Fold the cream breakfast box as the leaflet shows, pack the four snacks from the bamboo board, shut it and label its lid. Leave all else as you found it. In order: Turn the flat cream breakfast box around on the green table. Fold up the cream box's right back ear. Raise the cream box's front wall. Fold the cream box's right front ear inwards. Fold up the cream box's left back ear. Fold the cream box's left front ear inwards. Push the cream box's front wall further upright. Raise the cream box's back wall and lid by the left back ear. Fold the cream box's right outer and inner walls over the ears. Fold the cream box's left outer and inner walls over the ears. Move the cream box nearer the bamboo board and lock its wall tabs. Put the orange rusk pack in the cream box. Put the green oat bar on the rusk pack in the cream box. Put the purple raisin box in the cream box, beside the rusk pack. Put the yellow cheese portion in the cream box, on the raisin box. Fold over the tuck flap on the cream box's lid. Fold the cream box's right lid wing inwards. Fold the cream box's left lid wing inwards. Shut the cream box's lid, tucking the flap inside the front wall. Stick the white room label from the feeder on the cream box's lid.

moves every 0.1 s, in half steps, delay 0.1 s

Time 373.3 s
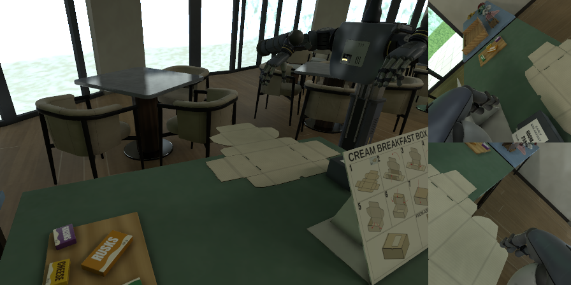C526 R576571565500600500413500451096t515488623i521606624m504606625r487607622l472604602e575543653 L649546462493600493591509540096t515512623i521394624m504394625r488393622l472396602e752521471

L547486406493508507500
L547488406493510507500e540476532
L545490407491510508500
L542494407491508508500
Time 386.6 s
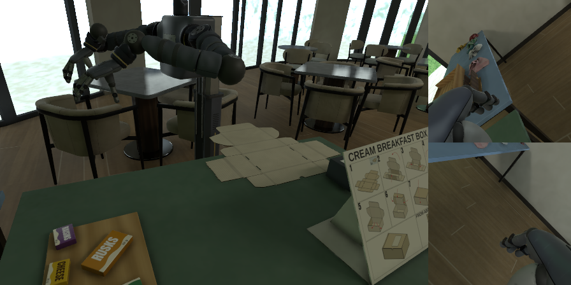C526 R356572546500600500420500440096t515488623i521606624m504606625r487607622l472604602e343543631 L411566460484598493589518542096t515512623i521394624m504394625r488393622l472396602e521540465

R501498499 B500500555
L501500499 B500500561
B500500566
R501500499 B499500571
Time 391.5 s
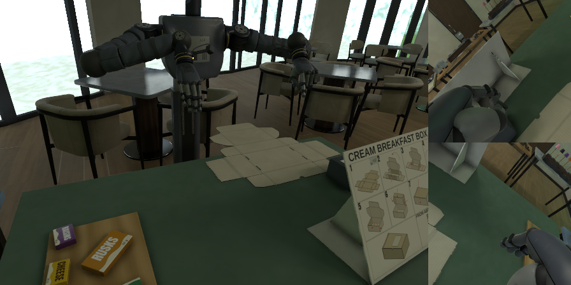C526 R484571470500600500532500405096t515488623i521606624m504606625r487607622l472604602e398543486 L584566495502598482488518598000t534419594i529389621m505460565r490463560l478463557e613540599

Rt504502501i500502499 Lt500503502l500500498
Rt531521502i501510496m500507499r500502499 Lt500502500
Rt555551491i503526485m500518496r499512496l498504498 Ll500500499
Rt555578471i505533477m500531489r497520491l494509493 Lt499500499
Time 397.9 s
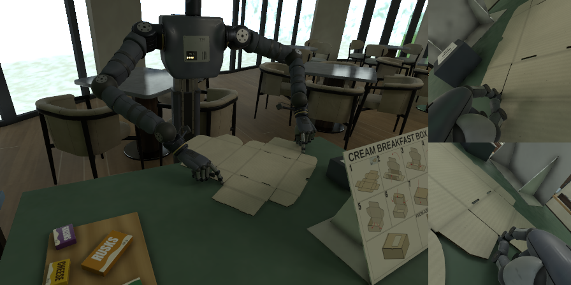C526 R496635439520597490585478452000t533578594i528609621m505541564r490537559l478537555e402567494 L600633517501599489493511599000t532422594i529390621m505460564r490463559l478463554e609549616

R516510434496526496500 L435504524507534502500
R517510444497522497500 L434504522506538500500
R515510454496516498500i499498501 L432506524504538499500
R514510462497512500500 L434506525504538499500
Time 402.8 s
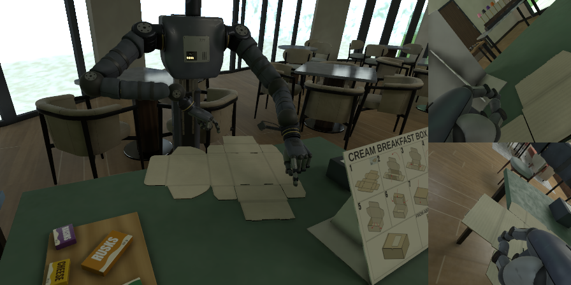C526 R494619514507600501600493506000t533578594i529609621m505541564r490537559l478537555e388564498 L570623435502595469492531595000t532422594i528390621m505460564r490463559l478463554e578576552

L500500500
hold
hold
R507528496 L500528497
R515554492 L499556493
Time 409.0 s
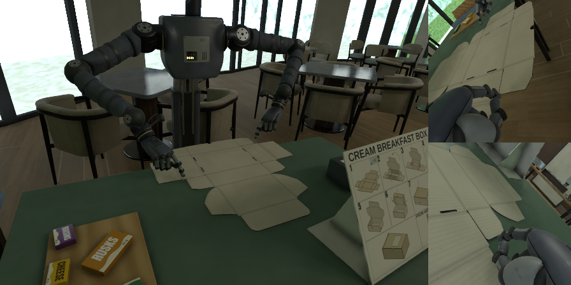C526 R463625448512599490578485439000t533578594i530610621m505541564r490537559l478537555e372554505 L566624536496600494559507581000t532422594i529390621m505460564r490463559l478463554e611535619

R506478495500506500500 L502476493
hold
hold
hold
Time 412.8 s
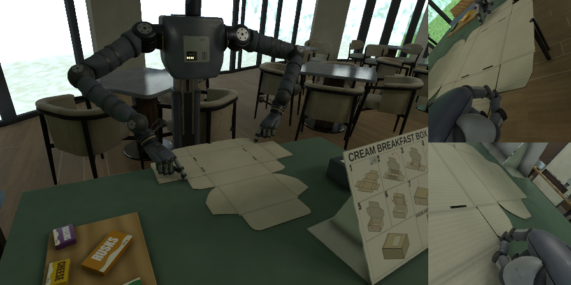C526 R464634450513599490579484441000t533578594i527611621m505541564r490537559l478537555e375559505 L564634533496600494560507580000t532422594i528393622m505460564r490463559l478463554e610545615

Ri504495501
Ri504495502 Li501495498
R499504501 L501498504
R496502496i504494502 L504496510
R493496493 L505490514i500495498
R492488494i501495501 L505484514i500498499
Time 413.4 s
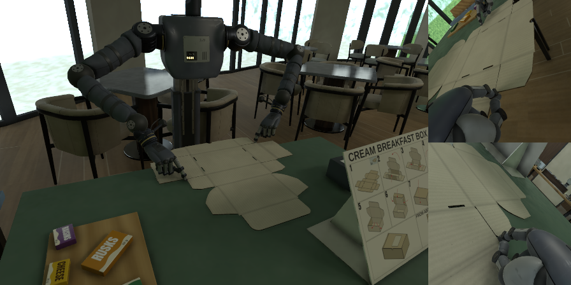C526 R464634449513599491579484441000t533578594i531609622m505541564r490537559l478537555e375558504 L565634535496600494560507580000t532422594i529389621m505460564r490463559l478463554e610543616

R489472497501498501500i500497501 L502470509i500501501
R487456498500494500500i498501500 L499454501500498500500i500503501
R489462491499488499500i498504499 L482456486500492500500
R492480483499482496500i497504499 L463472469499486499500
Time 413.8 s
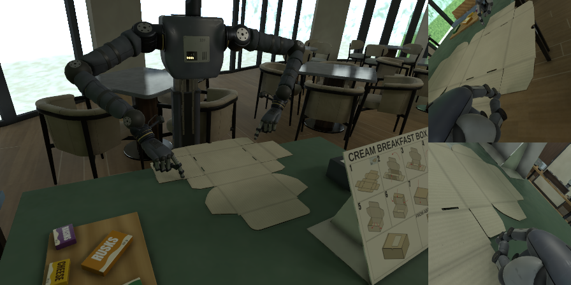C526 R462627448513599491581484443000t533578594i531606623m505541564r490537559l478537555e373552504 L565626536496600494559507581000t532422594i529390621m505460564r490463559l478463554e611538618

R496492471497478494500 L453484451497482500500
R496498466497474494500 L450490445497478500500e493558466
R499502466497474494500 L447492445496478498500
R499504466496470490500e524550503 L439490439496476498500
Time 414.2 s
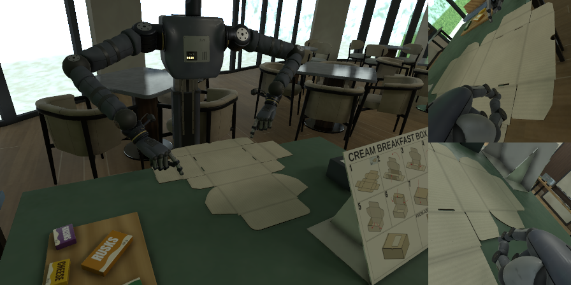C526 R461626442518598492589481458000t533578594i528609622m505541564r490537559l478537555e375552501 L555623526498600492547508588000t532422594i529390621m505460564r490463559l478463554e609550611

R499506463496466490500e535560500 L432490432494474500500
R497504464496470490500 L430490426494472500500
R500502473496478493500 L428490425494472497500
R501502486497488497500 L427490426494472497500
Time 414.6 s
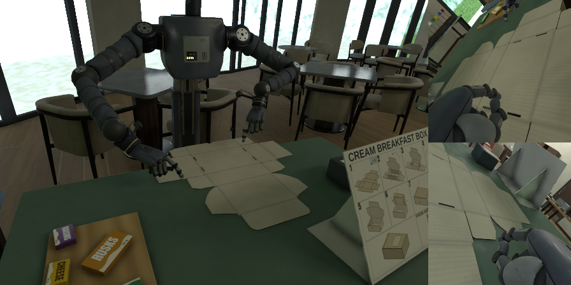C526 R461626435526596495594473478000t533578594i528609622m505541564r490537559l478537555e383562500 L541621511500599488529511595000t532422594i529390621m505460564r490463559l478463554e600573597

L425490427493472498500e419586414
L427490426494472500500e412572410
L427490426496472498500e405560411
L444492445496478498500e425540436
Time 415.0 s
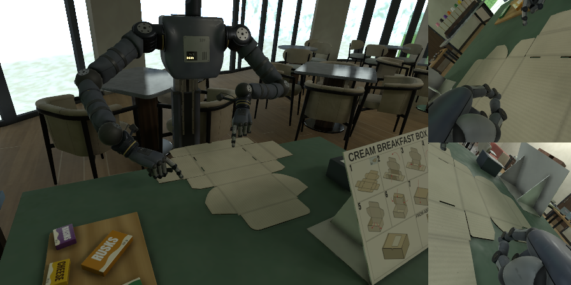C526 R461627434527596495594472482000t533578594i528609622m505541564r490537559l478537555e384562500 L525619494504599485509515599000t532422594i529390621m505460564r490463559l478463554e581589578

L473496476
hold
hold
L501500501
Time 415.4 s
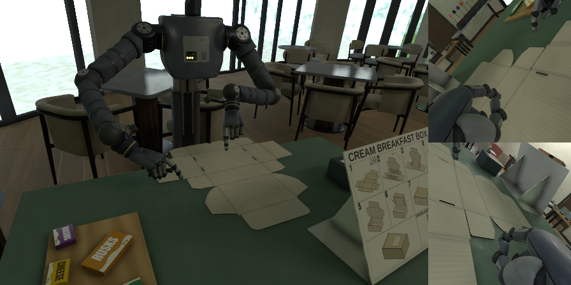C526 R461627434527596495594473481000t533578594i528609622m505541564r490537559l478537555e384562500 L520618489506598484502516599000t532422594i529390621m505460564r490463559l478463554e576591575

R499500499
hold
L500500500
hold
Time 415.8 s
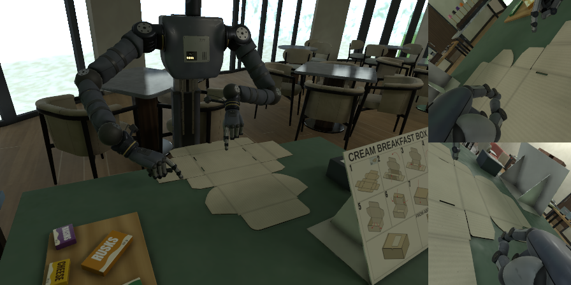C526 R461627434527596495594473481000t533578594i528609622m505541564r490537559l478537555e384562500 L520618489506598484502516599000t532422594i529390621m505460564r490463559l478463554e576591575

hold
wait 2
Lt500508510i498500501m500501506r500500501
Lt496533527i496502502m500497528r500504514l501502506
Lt490561531i493506503m499470554r499488549l501501530
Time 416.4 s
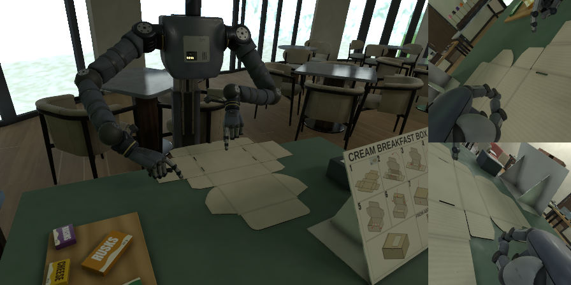C526 R461627434527596495594473481000t533578594i528609622m505541564r490537559l478537555e384562500 L520618489506598483502516599000t532425599i528390621m505461567r490463559l478463554e577591575

Lt487576519i494504502m499447552r496450561l498476551
Lt487556506i496503502m499438532r498433546l491439543
Lt491535497i499500501l493434518
Lt495516496m500480500r501476500l498459499
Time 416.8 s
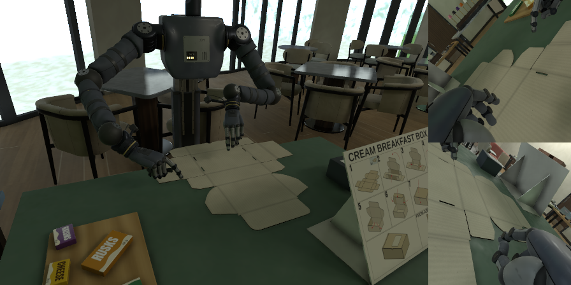C526 R461627434527596495594473481000t533578594i528609622m505541564r490537559l478537555e384562500 L520618489506598484502516599086t519502626i521394624m504406626r487412624l473426610e576591575

Lm500493499r500487498l500483494
R501504499499498499500 L499506501t499503499
R509522495499494496500 L500526503l500496498
R515538489500490492500 L500542503
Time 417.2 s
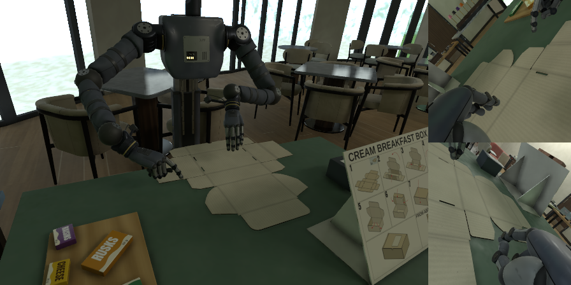C526 R461627433528596495594472483000t533578594i528609622m505541564r490537559l478537555e386564500 L519619489506598483502517599096t515512623i521396625m504394625r488393622l472398604e576592576

R516544488499488490500 L503542503
R515538489499490493500 L501532501500502500500
R509522495499494496500 L501524501
L499516501
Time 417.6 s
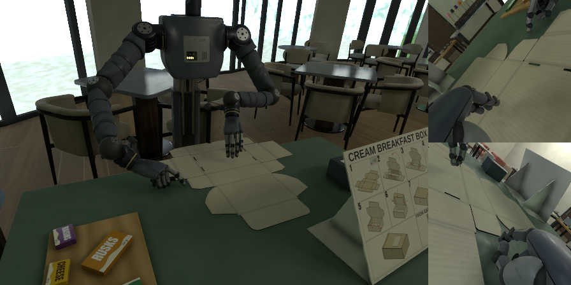C526 R465636431534594497593466490000t533578594i528609622m505541564r490537559l478537555e396570498 L520627490505599484503516599096t515512623i521396625m504394625r488393622l472395602e576593578

hold
hold
Lt501500500
hold
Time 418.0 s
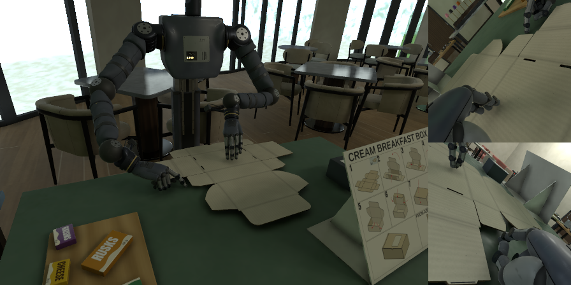C526 R464636431534594497593465490000t533578594i528609622m505541564r490537559l478537555e396570498 L520628490506599484503516599096t514512623i521396625m504394625r488393622l472395602e575593578

L501504501
L501508501
L501512501t502500500
L500512500
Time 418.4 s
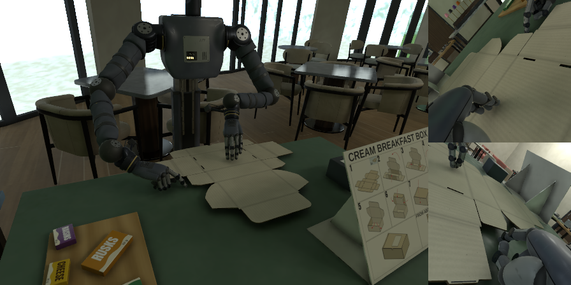C526 R464636431534594497593466490000t533578594i528609622m505541564r490537559l478537555e396570498 L520629490506599484503516599096t515512623i521396625m504394625r488393622l472395602e575593579

L500512500
hold
L501512501
Lt502498500
Lt503498501
L501514501
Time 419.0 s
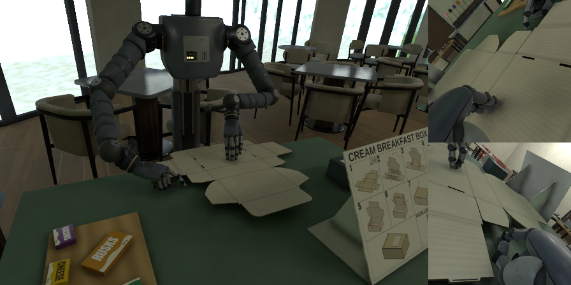C526 R464636431534594497593466490000t533578594i528609622m505541564r490537559l478537555e396570498 L520629490505599484503516599096t514513622i521396625m504394625r488393622l472395602e575593578

L501516501t503497501m500499501
hold
Lt503497501
Lt504496501
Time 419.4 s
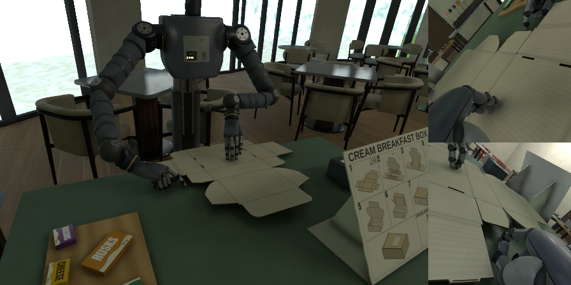C526 R464636431534594496593466490000t533578594i528609622m505541564r490537559l478537555e396570498 L520629490505599484503516599096t514513622i521396625m504394626r488393622l472395602e575593578

hold
Lt504495501m500499500
Lt504494501
R508502503
R517502509 Lt504496501
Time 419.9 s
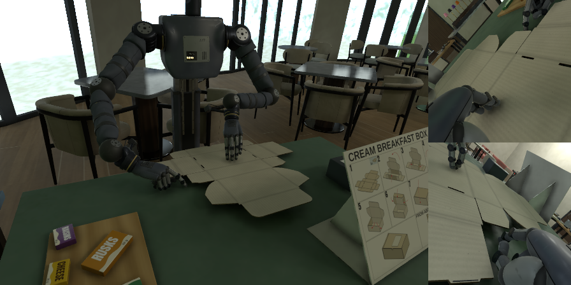C526 R465636432534594496593466490000t533578594i528609622m505541564r490537559l478537555e396570498 L520629490506599484503515599096t514512622i521396625m504393625r488393622l472395602e575593578

R521500511500502497500 Lt505496501
R521496511500502494500
R522488510499500490500
R524480508499496487500 Lm501501499
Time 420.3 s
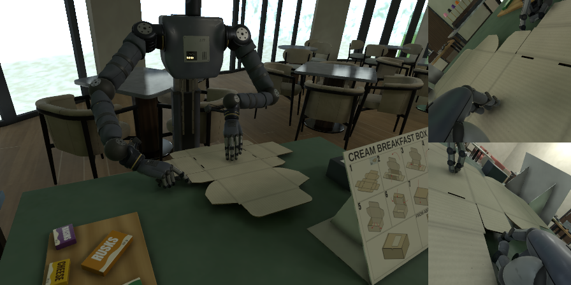C526 R469635434537593496592463490000t533578594i528608622m505541564r490537559l478537555e394571500 L520629490506599484504515599096t515512622i521396625m504393625r488393622l472395602e575593578

R531472507499492490500i502503499
R538466509500488497500e508484485 Lm501501500
R543460509500480506500i504503498
R545456505499476514500i504503498
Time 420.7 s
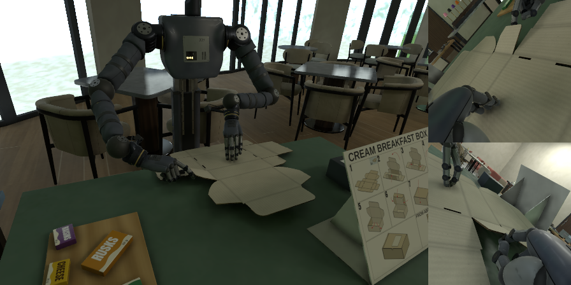C526 R475628436542591498591458495000t533578594i528609622m505541564r490537559l478537555e396569497 L520629490506599485503515599096t515512622i521396625m504393624r488393622l472395602e575593578

R542456502499478523500i502503498 L500518500m501502501
R544462503499480528500 Lt505495501
R548470508497484530500
R552478512497488530500
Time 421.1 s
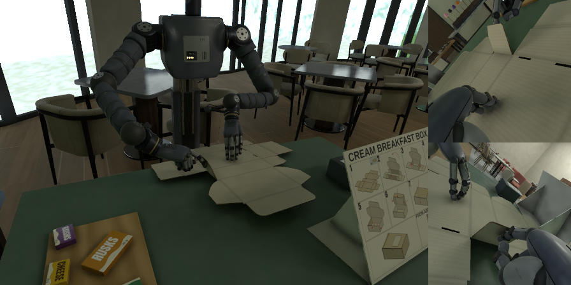C526 R483620437526597502596474511000t533578594i530610621m505541564r490537559l478537555e404560490 L520629490506599484503516599096t515512622i521396625m504393625r488393622l472395602e575593578

R554492518497494527500i499501500 Lm500503501
R554504518497498524500e542474481
R549516518499500517500e539484486 Lm500503501
R540526515498500510500i500502500 L501516499m501504501
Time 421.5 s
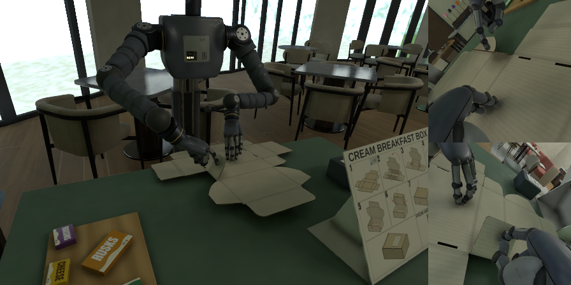C526 R494618441507600501599493515000t533578594i529609621m505541564r490537559l478537555e412555486 L520629490506599484504515599096t515512622i521396625m504392625r488393622l472395602e575593578

R528534510500500506500 Lm501504502
R520534507
R510524502i500501499
Lm500504501
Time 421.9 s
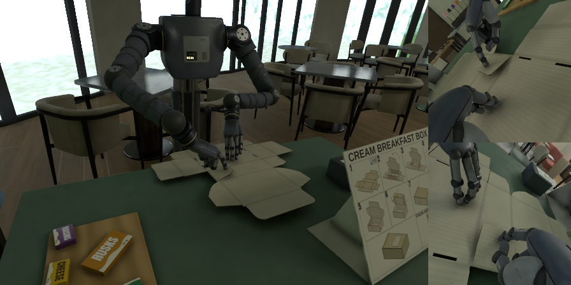C526 R499625444503600501599497515000t533578594i529611621m505541564r490537559l478537555e417557486 L520629490505599485504515599096t515512622i521396625m504393626r488393622l472395602e575593578

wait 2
Ri499500500
Ri499499501 Lm500504500
R502504496
hold
